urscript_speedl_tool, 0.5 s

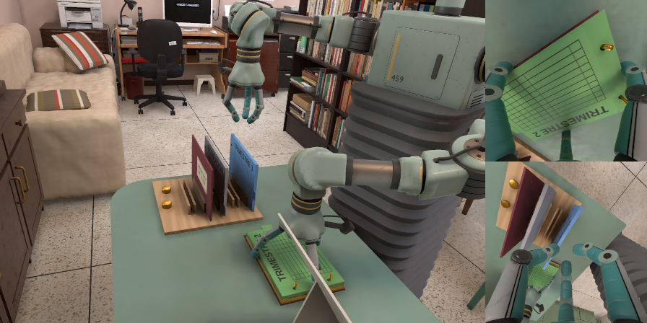R 26 331 914, 0 100 0, 94 0 34, 25, tips 0 -21 147, 18 10 147, -17 11 147. L 154 548 596, 0 100 1, 33 1 -94, 142, tips 0 90 141, 78 -46 141, -78 -45 141. Base. Camera 567, 3 46 89, 100 -7 0

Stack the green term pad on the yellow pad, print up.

speedl(in_tool([0.000, 0.000, 0.000, 0.00, 0.00, 0.00]), a=5) # right
rq_move(211) # right
set_thumb([0.000, 0.000, 0.000]) # right
set_index([0.000, 0.000, 0.000]) # right
set_middle([0.000, 0.000, 0.000]) # right
speedl(in_tool([0.000, 0.000, 0.000, 0.00, 0.00, 0.00]), a=5) # left
rq_move(0) # left
set_thumb([0.004, 0.019, -0.011]) # left
set_index([0.037, -0.016, -0.018]) # left
set_middle([-0.032, -0.012, -0.016]) # left
set_base([0.000, 0.000, 0.000])
